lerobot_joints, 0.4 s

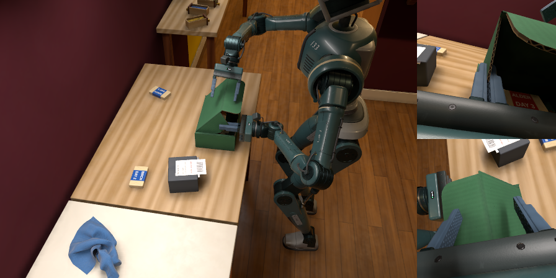R joints 78 13 -76 95 -99 61 -13, 441 140 216, 9 65 -76, 99 0 11, 81. L joints 7 54 -57 127 -61 -64 -81, 436 215 125, 100 2 0, 2 -100 0, 2. Torso joints 400. Base. Camera 273 1329 1147, 14 -70 -70, -98 -17 -2
{"right_j1.pos": 77.8, "right_j2.pos": 13.0, "right_j3.pos": -76.1, "right_j4.pos": 95.1, "right_j5.pos": -99.0, "right_j6.pos": 61.1, "right_j7.pos": -13.2, "right_grip.pos": 73, "left_j1.pos": 6.8, "left_j2.pos": 53.8, "left_j3.pos": -57.2, "left_j4.pos": 127.0, "left_j5.pos": -61.3, "left_j6.pos": -64.1, "left_j7.pos": -81.3, "left_grip.pos": 2, "t1.pos": 399.9, "forward.pos": 0.0, "left.pos": 0.0, "turn_left.pos": 0.0}

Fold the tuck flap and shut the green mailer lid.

{"right_j1.pos": 76.3, "right_j2.pos": 12.6, "right_j3.pos": -77.1, "right_j4.pos": 92.7, "right_j5.pos": -99.5, "right_j6.pos": 60.1, "right_j7.pos": -14.9, "right_grip.pos": 73, "left_j1.pos": 7.1, "left_j2.pos": 53.7, "left_j3.pos": -57.1, "left_j4.pos": 127.4, "left_j5.pos": -59.1, "left_j6.pos": -64.4, "left_j7.pos": -82.8, "left_grip.pos": 0, "t1.pos": 399.6, "forward.pos": 0.2, "left.pos": 0.1, "turn_left.pos": 0.0}
